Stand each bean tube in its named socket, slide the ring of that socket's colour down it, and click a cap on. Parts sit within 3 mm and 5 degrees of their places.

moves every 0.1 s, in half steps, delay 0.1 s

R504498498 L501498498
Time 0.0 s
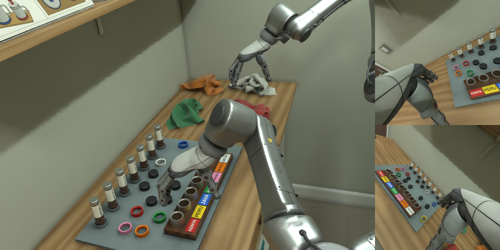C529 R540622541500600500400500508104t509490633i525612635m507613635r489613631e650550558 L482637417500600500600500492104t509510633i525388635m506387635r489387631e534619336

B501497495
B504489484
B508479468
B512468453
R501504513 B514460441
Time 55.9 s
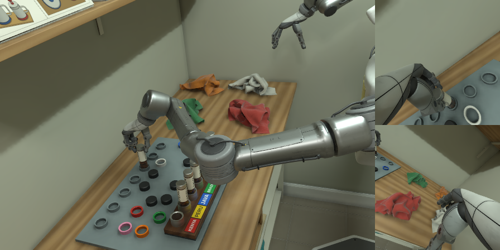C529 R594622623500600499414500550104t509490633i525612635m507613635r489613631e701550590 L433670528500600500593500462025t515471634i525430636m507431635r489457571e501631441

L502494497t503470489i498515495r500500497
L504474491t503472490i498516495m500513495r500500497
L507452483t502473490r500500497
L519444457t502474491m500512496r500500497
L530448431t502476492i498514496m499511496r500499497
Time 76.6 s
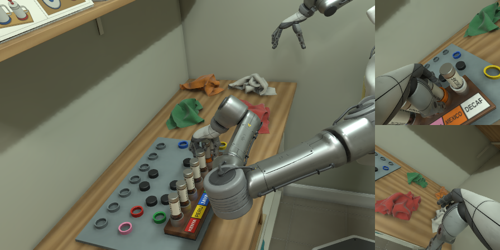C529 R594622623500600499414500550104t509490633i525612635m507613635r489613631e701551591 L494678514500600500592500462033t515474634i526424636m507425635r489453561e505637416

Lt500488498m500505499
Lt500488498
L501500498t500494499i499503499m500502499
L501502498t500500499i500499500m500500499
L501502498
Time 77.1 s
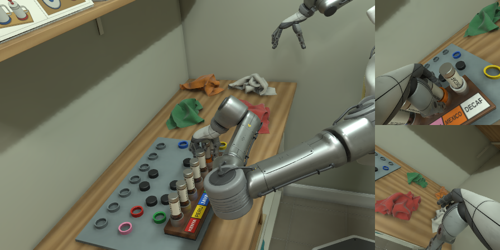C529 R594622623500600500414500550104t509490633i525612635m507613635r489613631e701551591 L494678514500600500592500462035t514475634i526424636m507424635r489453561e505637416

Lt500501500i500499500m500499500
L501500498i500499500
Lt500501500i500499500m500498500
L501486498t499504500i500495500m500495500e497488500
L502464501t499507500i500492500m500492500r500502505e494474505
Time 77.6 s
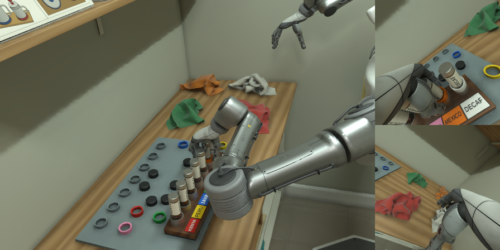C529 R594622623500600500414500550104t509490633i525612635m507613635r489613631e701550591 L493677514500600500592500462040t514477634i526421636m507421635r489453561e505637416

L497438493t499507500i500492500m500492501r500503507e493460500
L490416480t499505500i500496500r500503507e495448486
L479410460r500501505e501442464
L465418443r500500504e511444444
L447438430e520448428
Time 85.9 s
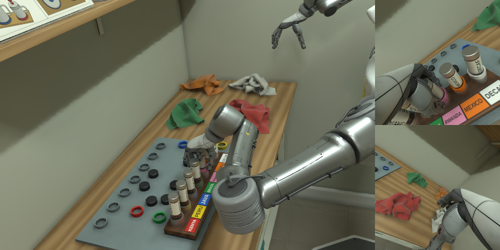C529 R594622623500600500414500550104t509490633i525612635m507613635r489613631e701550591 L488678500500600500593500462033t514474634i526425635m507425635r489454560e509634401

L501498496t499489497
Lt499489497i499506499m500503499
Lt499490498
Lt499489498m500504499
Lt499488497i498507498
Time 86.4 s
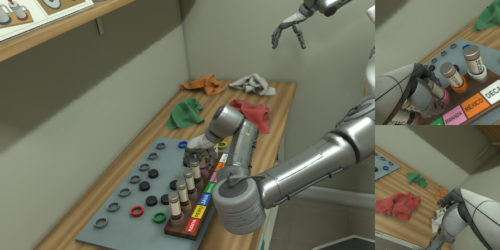C529 R594622623500600500414500550104t509490633i525612635m507613635r489613631e701550591 L488678500500600500593500463034t515474634i526424635m507425635r489454560e509634400

Lt499488497
Lt499494499i499504499m500502499
L501502498t500501500i501500500m500500501
Lm500499500
Li500499500m500499500
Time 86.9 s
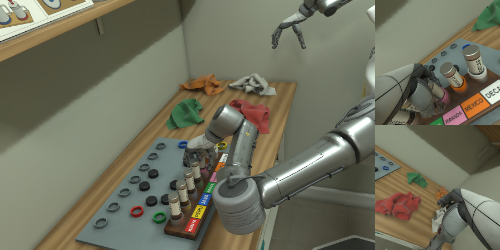C529 R594622623500600500414500550104t509490633i525612635m507613635r489613631e701550591 L488678500500600500593500463035t514475634i526424635m507424636r489454560e509634400

L501500498t500501500i500499500m500499499
Li500498500m500498500
L501486498t499505500i500495500m500495500r500500501
L501464498t499508500i500492500m500491500r500502505
L496438495500510500500i499493500r500502508
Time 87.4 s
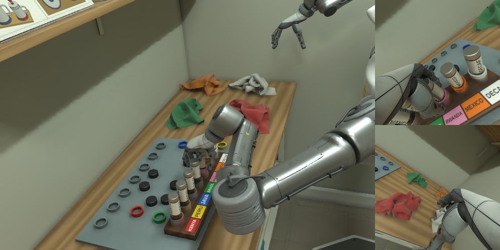C529 R594622623500600500414500550104t509490633i525612635m507613635r489613631e701550591 L488676500500600500593500463043t514479634i526420635m507420636r489454560e509634400

L492416487500524500500r500502508
L484410474500534500500m499498500r500501506
L473416463500538500500
L456436451500538500500r500500502e533434437
L441460445502538501500
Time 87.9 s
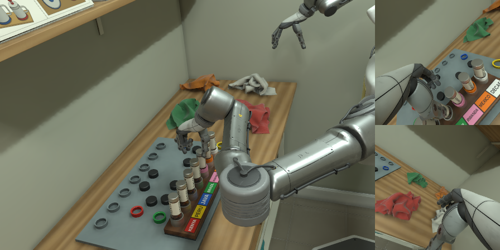C529 R594622623500600499414500550104t509490633i525612635m507613635r489613631e701550591 L483656494500600500580500440055t513484634i526414635m507413635r489457570e512619392

L427488440503538500500
L420512437501538498500
L421532432500538500500
L428550433500538503500
L441566432500538503500
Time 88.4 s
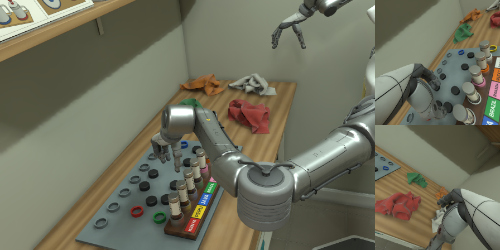C529 R594622623500600500414500550104t509490633i525612635m507613635r489613631e701550591 L463658478501600500555500416055t513485634i526414635m507413635r489456571e519611380

L452576433499538502500
L467580437499538502500
L478578442499540502500
L486568451499540502500
L491552464500538500500
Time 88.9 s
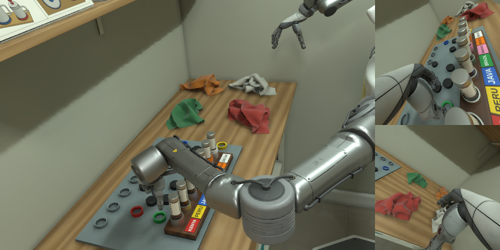C529 R594621623500600500414500550104t509490633i525612635m507613635r489613631e701550591 L453679461500600500522500402055t513485634i526414635m507413635r489456571e521618378

L498532479500530500500
L501512491499516502500
hold
hold
hold
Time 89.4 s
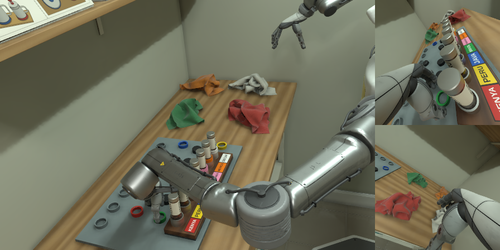C529 R594621623500600500414500550104t509490633i525612635m507613635r489613631e701550591 L452685457500600500505500400055t513485634i526414635m507413635r489456571e519623380

hold
L499514502t500498500i500501500m500502500
L499526502t501495500i500505500m500505500
L499526502t501492500i500508500m500509500
L502518501t502490500i500511500m500510500
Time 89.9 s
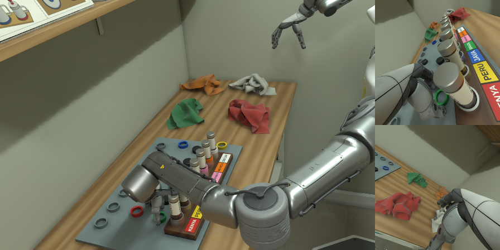C529 R594622623500600500414500550104t509490633i525612635m507613635r489613631e701550591 L451689458500600500505500400046t514480634i526419635m507418635r489456571e519626381

L503508500t500496500i500501500m500502500
Lt501485497i499506499m500507498r500500498
Lt502472492i499513497m500512495r500500497
Lt503465488i498519495m500517494r500500497
Lt503469489r500500497
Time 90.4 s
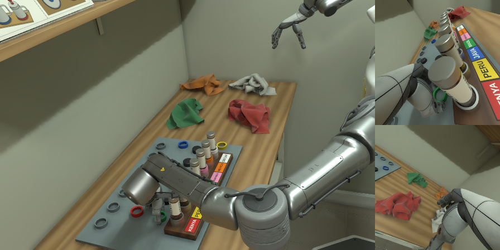C529 R594621623500600500414500550104t509490633i525612635m507613635r489613631e701550591 L451690458500600500505500400032t515472633i526423635m507424634r489456569e519626381

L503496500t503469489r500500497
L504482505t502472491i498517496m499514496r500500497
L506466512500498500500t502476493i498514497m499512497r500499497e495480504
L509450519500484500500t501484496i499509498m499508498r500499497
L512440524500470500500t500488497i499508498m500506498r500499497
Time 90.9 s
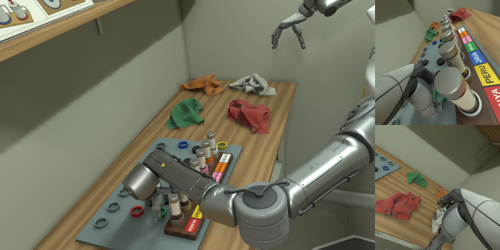C529 R593622623500600500414500550104t509490633i525612635m507613635r489613631e701550591 L452684460500600500509500400032t515473634i525424635m506425635r489456563e519622381

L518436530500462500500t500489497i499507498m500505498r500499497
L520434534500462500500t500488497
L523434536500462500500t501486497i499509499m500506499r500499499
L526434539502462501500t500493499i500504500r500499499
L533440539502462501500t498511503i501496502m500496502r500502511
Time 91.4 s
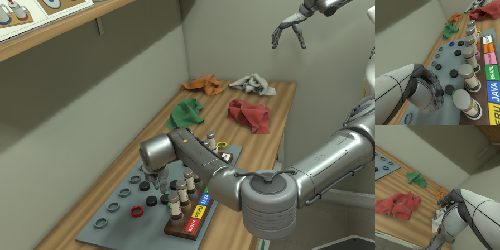C529 R594621623500600500414500550104t509490633i525612635m507613635r489613631e701550591 L456669468500600500540500408012t517460631i525432634m506431633r489454561e521614378

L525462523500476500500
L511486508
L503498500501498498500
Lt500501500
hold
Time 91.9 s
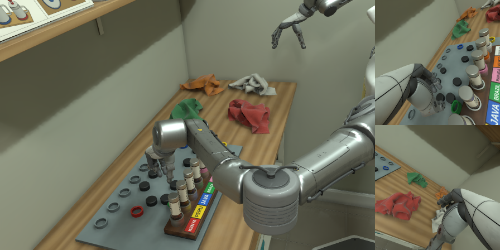C529 R594622623500600500414500550104t509490633i525612635m507613635r489613631e701550591 L460663472500600500553500415029t515472634i525427636m506427635r489456571e522611377

Li500499500
L501502498499510494500t499504500i500496500m500496500
L500508497501522486500t499507500i500492500m500492500
L498514499503530482500t498510500i500490500m500490500
L500518497503532482500t498509500i500491500m500491500
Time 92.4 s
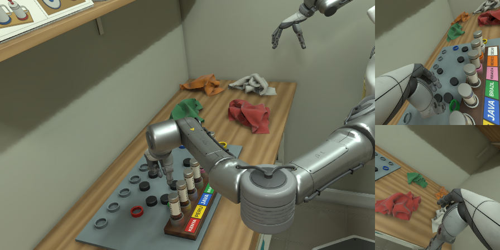C529 R594621623500600500414500550104t509490633i525612635m507613635r489613631e701550591 L460664472507600500543497410040t514477634i525421636m506421635r489456572e520612379

L501520498501532481500
L501522498502532480500
L500524500502532480500i500499500
L500526500501532481500
L501524498501532481500
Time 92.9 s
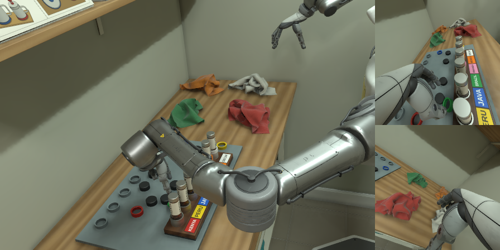C529 R594621623500600500414500550104t509490633i525612635m507613635r489613631e701550591 L461670472524597498514494401054t513484634i526414636m506414635r489456572e514619387

L501526498501532481500
L503526500501532481500
L502524501501532481500
L500524500501532481500
L502522501500532480500
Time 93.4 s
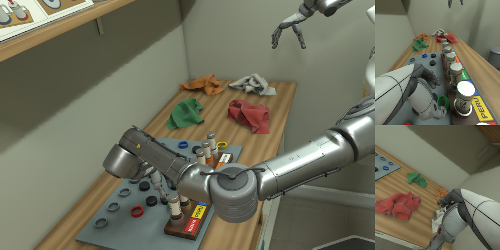C529 R594621623500600500414500550104t509490633i525612635m507613635r489613631e701550591 L461677471539592491484497401055t513485634i526414636m506414635r489456572e507627402

L503520500499532482500
L502514501500532483500
L502508501499522487500
L503502500499510494500
hold
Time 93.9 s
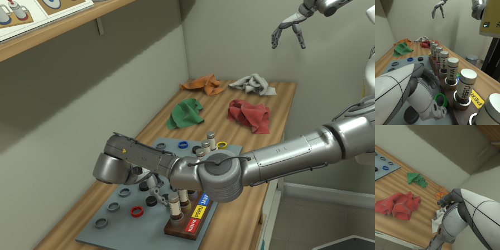C529 R593622623500600500414500550104t509490633i525612635m507613635r489613631e701550590 L461681471549585481460502408055t513485634i526414636m506414635r489456572e502631424

hold
L502516497500500500500t500499500i500501500m500501500
L501530498501500498500t501496500i500504500m500504500
L501532498t501492500i500508500m500507500
L501520498t502490500i500510500m500510500
